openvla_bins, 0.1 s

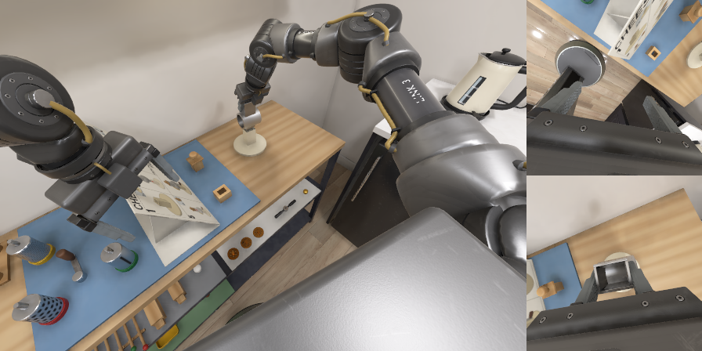R -61 -266 774, -27 22 94, 84 -42 34, 48. L -197 49 354, 17 54 83, 43 -80 43, 110. Base. Camera 631, 0 -63 -77

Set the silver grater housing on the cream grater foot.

128 129 131 128 128 128 88 128 128 128 128 128 128 255 128 128 128
